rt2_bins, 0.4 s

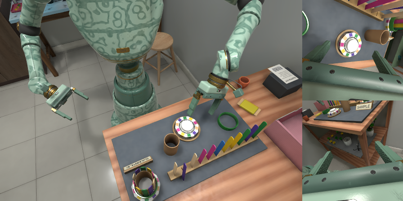R 324 -241 847, 50 80 -33, 83 -55 -6, 110. L 471 286 924, 39 -37 -85, 21 -86 47, 110. Base. Camera 803 70 1495, -59 4 -81, 12 99 -4

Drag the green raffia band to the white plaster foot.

0 128 128 128 128 128 128 0 131 176 114 193 123 104 0 128 128 128
